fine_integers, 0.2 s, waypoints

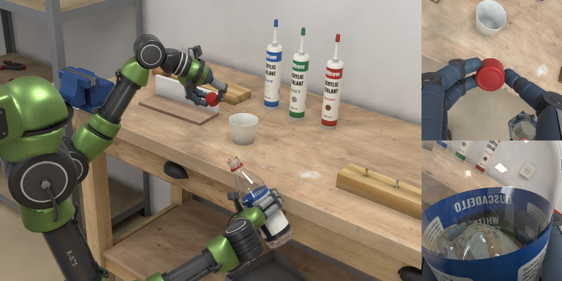R 676 -327 892, 99 11 8, 4 -80 60, 16, tips 0 -21 142, 12 12 142, -12 12 142. L 716 -101 1088, 62 0 -78, 30 -92 24, 23, tips 0 21 144, 12 -20 146, -12 -20 146. Camera -486 -1090 1772, 68 56 -46, 64 -77 1
67569,-32702,89156,17668,7031,19862,1570,0,-2063,14215,1152,1229,14223,-1151,1205,14224,71563,-10137,108769,27917,5573,9781,2340,0,2054,14449,1152,-1991,14604,-1152,-2002,14608

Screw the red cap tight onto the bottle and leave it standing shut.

66103,-36419,82555,17812,7089,22870,166,0,119,13416,1152,114,13874,-1151,87,13872,64838,-19913,104447,27823,3656,7273,975,0,-1399,12634,1151,1358,12834,-1151,1335,12852
